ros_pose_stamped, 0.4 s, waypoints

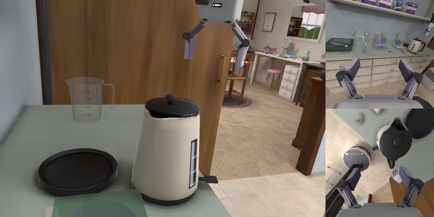R 412 -496 297, 0 0 -100, 0 -100 0, 96. L 619 359 305, 48 -87 -10, -86 -49 10, 96. Camera 924 -339 370, -84 -43 -33, -48 87 9
right_pose: {position: {x: 0.4116, y: -0.4961, z: 0.2968}, orientation: {x: 1.000, y: 0.000, z: -0.002, w: 0.000}}
right_gripper: {position: 0.0960}
left_pose: {position: {x: 0.6189, y: 0.3590, z: 0.3053}, orientation: {x: 0.660, y: -0.342, z: 0.558, w: 0.369}}
left_gripper: {position: 0.0960}

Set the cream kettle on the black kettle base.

right_pose: {position: {x: 0.4055, y: -0.5017, z: 0.2848}, orientation: {x: 1.000, y: 0.000, z: -0.007, w: 0.021}}
